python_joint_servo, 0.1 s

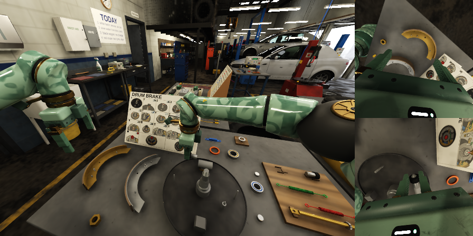R joints 115 -6 -110 66 -96 93 -50, 515 66 976, 0 -1 -100, 100 -1 0, 25. L joints 108 80 -74 111 -137 145 -93, 399 421 1085, 1 0 -100, 94 35 1, 110. Torso joints 285. Base. Head 14 31. Camera 175 23 1344, 83 21 -51, 25 -97 0
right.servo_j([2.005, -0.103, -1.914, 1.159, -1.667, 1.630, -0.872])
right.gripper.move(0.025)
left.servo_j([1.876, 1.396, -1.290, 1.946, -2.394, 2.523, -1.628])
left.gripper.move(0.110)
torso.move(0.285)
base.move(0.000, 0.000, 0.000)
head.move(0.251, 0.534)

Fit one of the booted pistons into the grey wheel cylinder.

right.servo_j([2.001, -0.093, -1.916, 1.175, -1.671, 1.621, -0.862])
right.gripper.move(0.017)
